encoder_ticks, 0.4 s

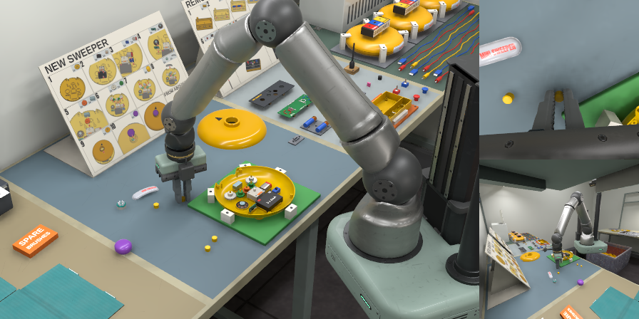R joints 46 37 -2 110 2 33 36, 367 -363 14, 0 0 -100, -100 -7 0, 11. Torso joints 487. Base. Camera 764 989 1112, -30 -76 -58, -93 37 0
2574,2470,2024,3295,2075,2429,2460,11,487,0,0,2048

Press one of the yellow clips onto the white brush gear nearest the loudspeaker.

2573,2448,2021,3296,2075,2449,2460,0,487,0,0,2048
